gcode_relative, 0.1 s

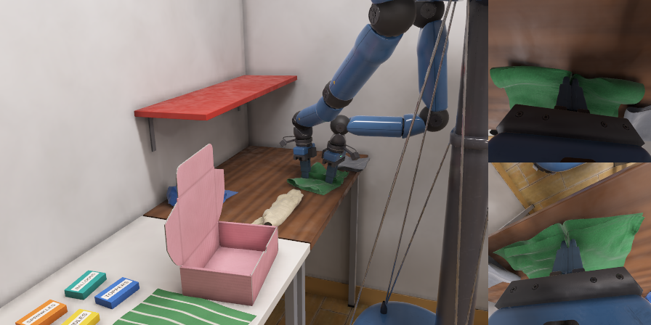R 374 -136 17, 18 -2 -98, 11 99 0, 3. L 481 -153 16, -7 1 -100, -11 -99 0, 4. Base. Camera -228 1458 642, 50 -81 -31, -86 -51 -5

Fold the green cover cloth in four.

T1 G91 G1 X-1.2 Y-0.5 Z-0.8 A0.0 B0.2 C0.0 S0.0
T2 G91 G1 X-0.5 Y1.0 Z0.2 A0.0 B0.0 C0.0 S0.1
